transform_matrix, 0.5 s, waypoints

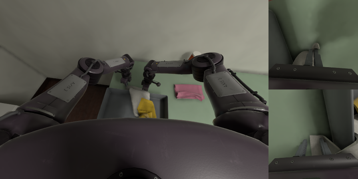R 498 -102 18, -6 3 -100, -93 36 7, 38. L 550 73 24, -10 5 -99, 90 -42 -11, 5. Base. Head 0 62. Camera 121 -1 740, 47 0 -89, 0 -100 0
right matrix: -0.358 -0.932 -0.062 0.498 -0.934 0.357 0.030 -0.102 -0.006 0.069 -0.998 0.018; gripper: 0.038
left matrix: 0.423 0.901 -0.095 0.550 0.906 -0.420 0.046 0.073 0.002 -0.106 -0.994 0.024; gripper: 0.005
base: 0.000 0.000 0.000
head: 0.001 1.082

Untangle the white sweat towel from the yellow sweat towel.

right matrix: -0.358 -0.932 -0.064 0.497 -0.934 0.356 0.031 -0.102 -0.007 0.071 -0.997 0.015; gripper: 0.000
left matrix: 0.424 0.901 -0.095 0.550 0.906 -0.421 0.046 0.073 0.002 -0.106 -0.994 0.022; gripper: 0.000
